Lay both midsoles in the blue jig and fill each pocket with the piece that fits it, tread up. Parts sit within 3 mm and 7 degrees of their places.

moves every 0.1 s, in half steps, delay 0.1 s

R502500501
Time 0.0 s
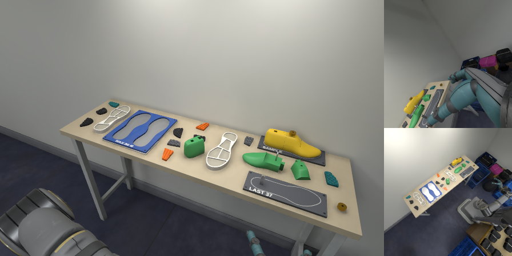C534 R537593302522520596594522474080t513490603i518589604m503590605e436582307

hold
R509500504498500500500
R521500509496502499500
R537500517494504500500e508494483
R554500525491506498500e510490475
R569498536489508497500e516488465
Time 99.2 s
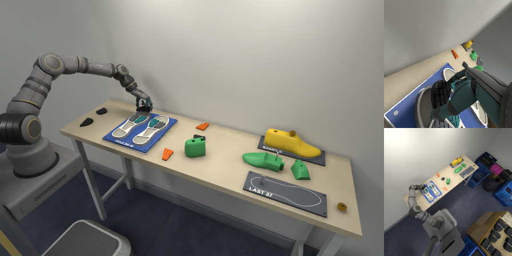C534 R437646514500600500592500462045t513499604i513576605m506537555e364574464

Rt501506501i499494500
hold
hold
hold
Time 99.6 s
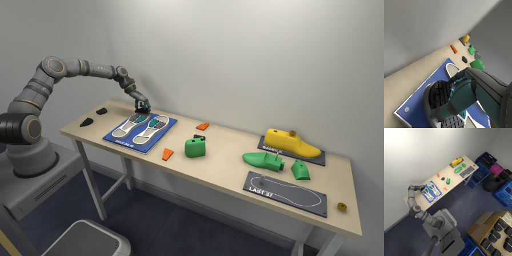C534 R436649514500600501591500458045t513499605i512576605m506537555e364576465

hold
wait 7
R504504499493502504500
R504508499490502509500
R506512499490502509500t499506501i501494501
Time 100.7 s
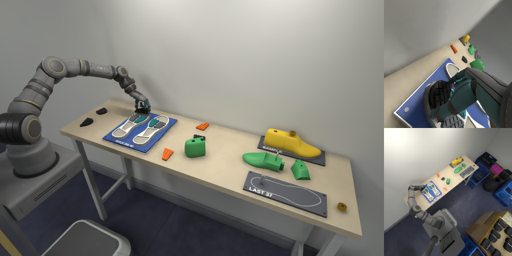C534 R436649514499600499590501457045t513499605i512576605m506537555e364576465

R502512500493500506500
R501512498t499507501i501492501
R500512498
hold
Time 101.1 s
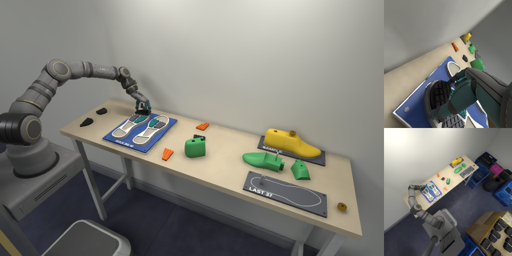C534 R436651514496600495590502457045t512499605i513576606m506537555e367579466

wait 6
R502500500502500500500t500504500i500496500
Rt501500500i500499500
R502500500504500499500t500499500i500501500
Rt500498500i500502500
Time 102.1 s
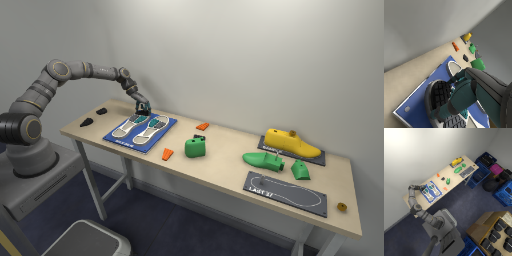C534 R436652514496600496590502457046t512498604i513576606m506537555e366579467

Rt500498500i500503500
R500498500t500498500i500503500
R500494500t500498500i500505500
R501486498t500499500
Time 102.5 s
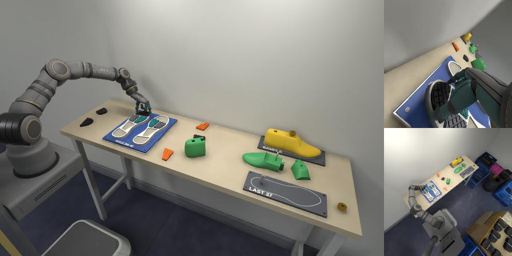C534 R436652514497600497590502457050t512495604i513578606m506537555e366579466

R507472486i500503500m500500501
R515460469500498500500i500502500m500499504
R530458441500496500500t500499500i500502500m500500505
R545466410500492500500m500500505
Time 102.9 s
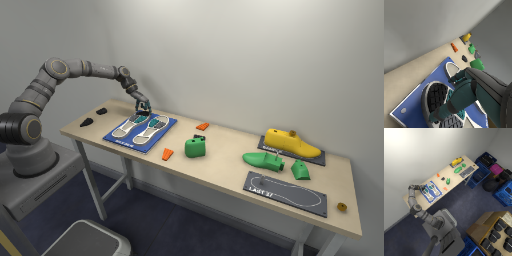C534 R437648512497600497590502457053t512494604i512584605m506536557e365574464

R557478386502492500500i500501500m500500504
R564486372501490498500
R567492367501490498500
R566496365501490498500m500500501
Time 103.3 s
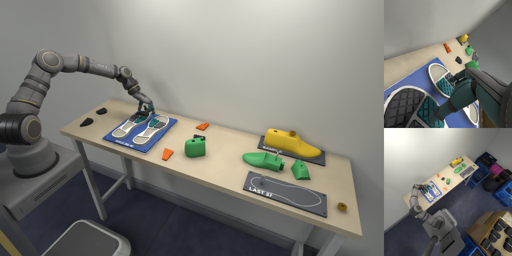C534 R444644498497600498592502461055t512493604i512584605m506536561e365566460

R566498365501490498500
R566500365501490498500
R566502365501490498500
R566506365
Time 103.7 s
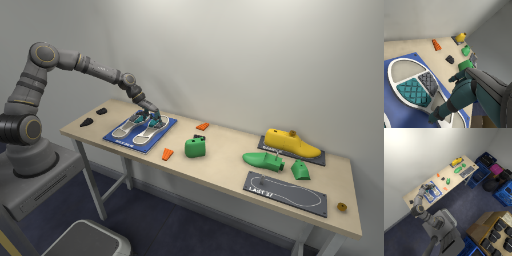C534 R455644477499600499594501466055t512493604i512585605m506536562e368559453

R566508365502492500500
R567512367501492498500
R563516374501490498500
R557524384500490498500
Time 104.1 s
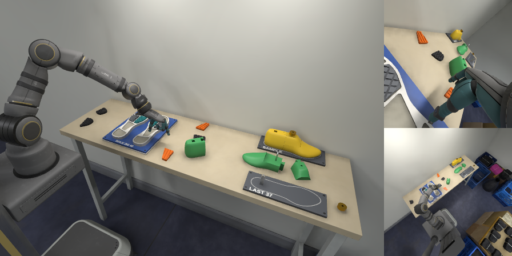C534 R465645457499600500596501470055t512493604i512585605m506536562e376555446

R544532408
R533538434500496500500
R518530464
R508518483
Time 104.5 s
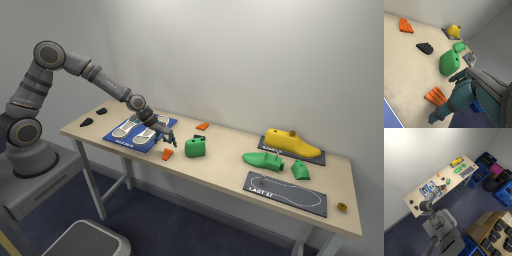C534 R472649441500600500597500475055t512493604i512585605m506536562e384555440

R503506495
hold
hold
hold
hold
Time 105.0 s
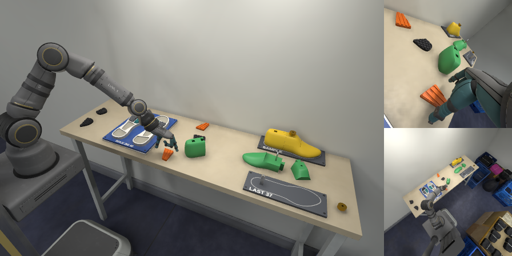C534 R473652439500600500597500475055t512493604i512585605m506536562e386555439

R500518500
R502536500500502500500
R502542500
R502534500
R500520500
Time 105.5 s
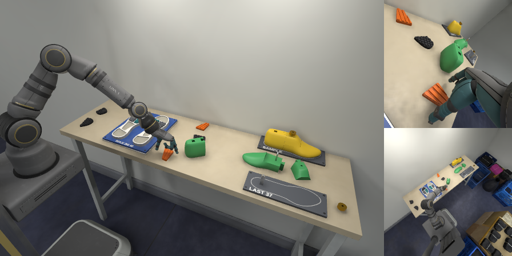C534 R474655439500600500597500474055t512493604i512585605m506536562e388558441

hold
hold
hold
hold
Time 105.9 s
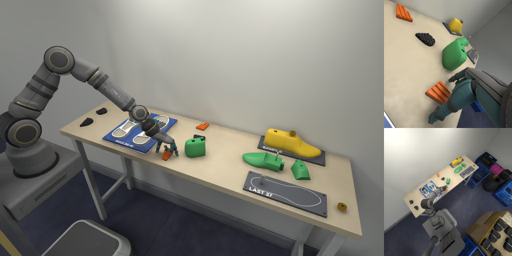C534 R474658439500600500597500474055t512493604i512585605m506536562e389559442

R500500500t500506500i500495500
R500502500t500511500i500489500
Rt500512500i500489500
Rt500510500i500489500
Rt500511500i500489500
Rt500511500i500489500
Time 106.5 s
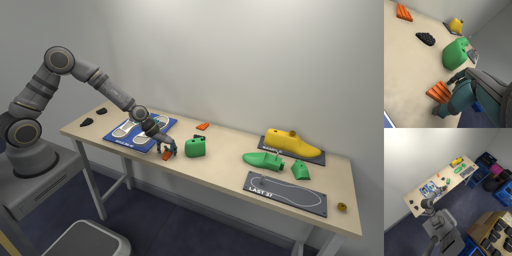C534 R474658439500600500597500474034t512507605i512571606m506536562e389559442

Rt500510500i500489500
Rt500509500i500488500
Rt500509500i500497500
Rt501501499i501496499
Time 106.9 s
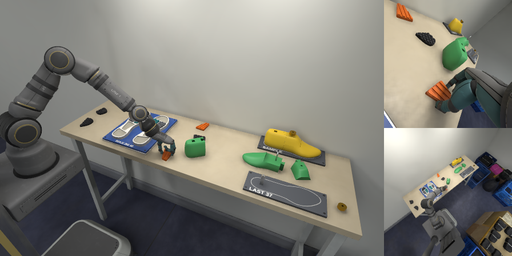C534 R474658439500600500597500474021t512515605i512561606m506536562e389559442

Rt501505499i502492498m500500498
Rt501508498i502487497m500500497
R500496500i501489497
R499474502t501513497i501488497m500500497
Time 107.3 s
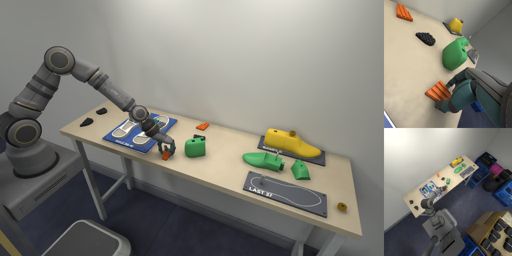C534 R474658439500600500597500474020t513515605i513559605m506536560e389559442

R492448508m500500497
R472428528500502500500i501489498
R445422549500506500500t500512498m500500497
R418434575500508500500
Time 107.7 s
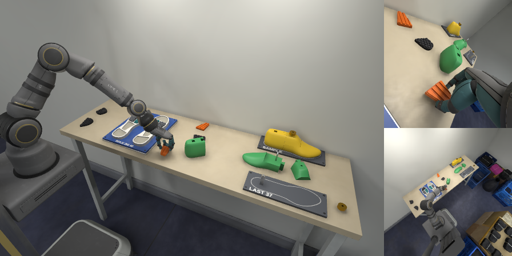C534 R472651441500600500596500474020t513516604i512559605m506536557e386556441

R399452590500510500500
R392470600500512500500t501511498i502488497m500500498
R388482603500512500500e405496523
R387490606500512500500
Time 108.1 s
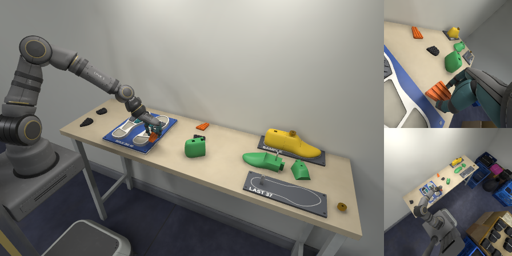C534 R455643456500600500595500468020t512516604i513559605m506537554e367552445

R384496604500512500500m500501499
R384500604500512500500
R386504604500512502500
R390508601500510502500
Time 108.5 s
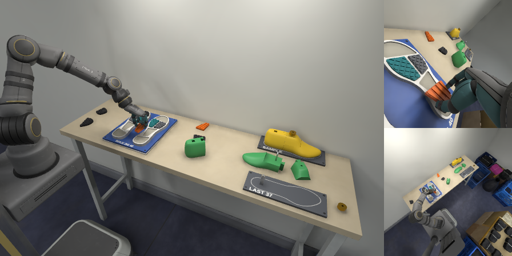C534 R439643470501600500593499463020t512515604i513559605m506537553e357553447

R398516594500510502500
R420526574
R445536551500506500500
R470530528
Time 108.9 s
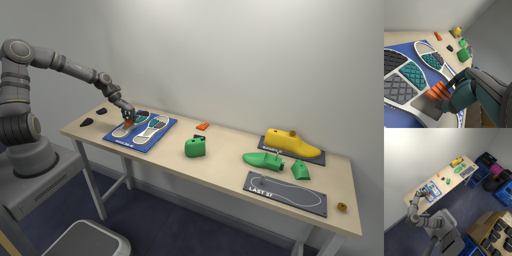C534 R424645484500600500591500458020t512515604i513559605m506537553e348556450

R487520512
hold
hold
hold
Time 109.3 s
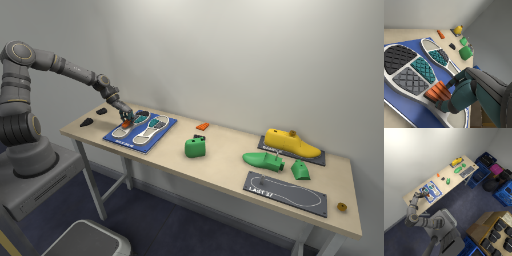C534 R422649486501600500590500457020t512515604i513559605m506537553e346559453

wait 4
R502504501495504503500
R504508501491508504500
R504512501491508504500
R502512500
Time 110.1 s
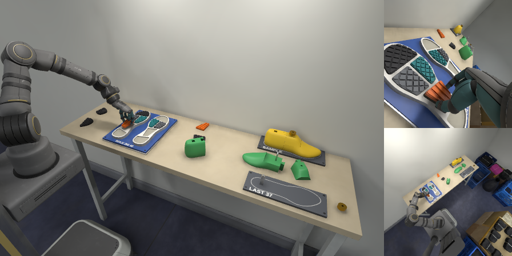C534 R422649486500600499590500456020t512515604i513559605m506537553e347560454

R502512500
R501512498
hold
hold
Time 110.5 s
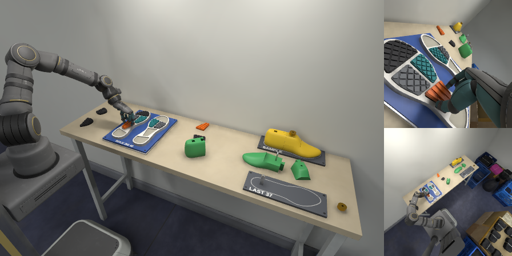C534 R422651486498600496589500454020t512515604i513559605m506537553e348561456

R500502500
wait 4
Rt501506499i500494499
R500502500502500500500t500499500i500499500
Ri500501500
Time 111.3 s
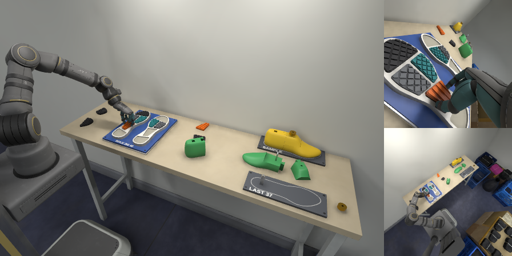C534 R422652486499600496589499454020t512515604i513559605m506537553e348562456

Rt500499500i500502500
R502500500t500499500i500503500
Rt500497500i500504500
R502494500t500491500i500512500m500499503
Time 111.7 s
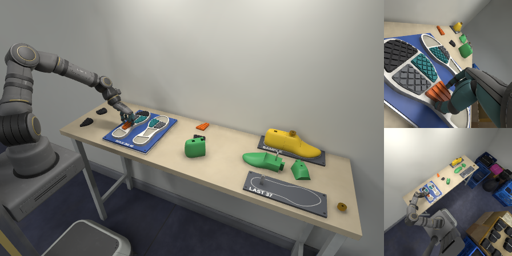C534 R422652486499600497589499454023t512513604i513561605m506537553e347562456

R500488500t500487500i500519500m500500505
R493474506504502499500t500486500i500521499m500500505
R481462515507502496500t500491500i500511500m500500505
R458460536514504492500i500503500m500500504
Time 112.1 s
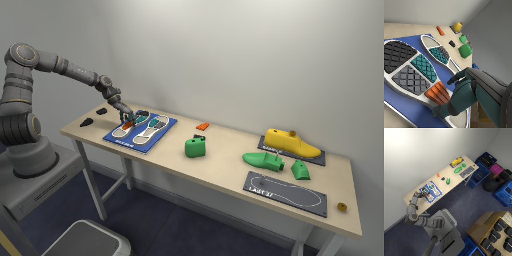C534 R421650487499600498588500453047t512499605i513581605m506537558e347560454

R434466556522506488500m500500504
R414478574529508484500
R402486583532508481500t500501500i500499500
R396494587534508481500
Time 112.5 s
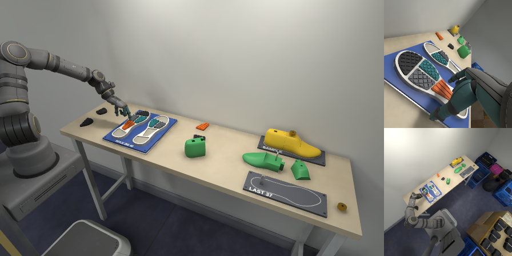C534 R414645494504600507587499451050t512497604i513582605m506537562e341559452

R395498589534508481500
R395502589536508480500
R395506589536508478500
R395508589536508478500
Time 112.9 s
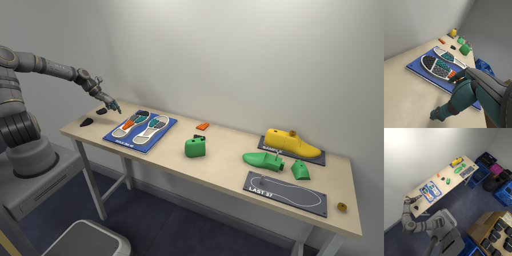C534 R396644510517595526585499447048t512498604i513581605m506537562e327565450

R397512589534508479500
R402520583532508479500
R412528574528508482500
R432538557521506486500
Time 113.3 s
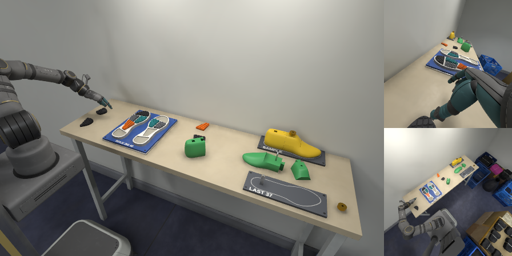C534 R381646524529586541582499443048t512498604i513581605m506537562e317576451

R454540539514504492500
R476532521
R492518510504500499500
hold
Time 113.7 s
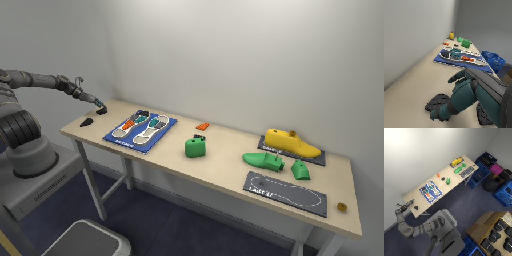C534 R374651530535581547581500441048t512498604i513581605m506537562e315583453

hold
R502500500
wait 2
R502518500t500505500i500495500
R504534499
